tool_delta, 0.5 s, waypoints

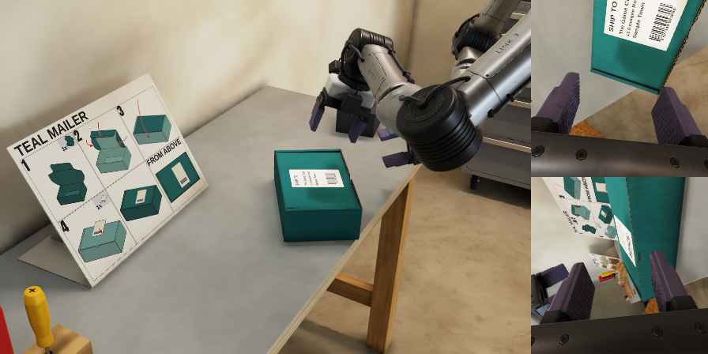R 282 654 1253, -96 26 -7, 26 97 1, 60. L 145 554 1146, -32 95 -2, 95 32 5, 77. Base. Camera 778, 0 50 86, 100 -1 0

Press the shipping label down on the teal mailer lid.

R500500500500500500500 L500500500500500500503 B500500500
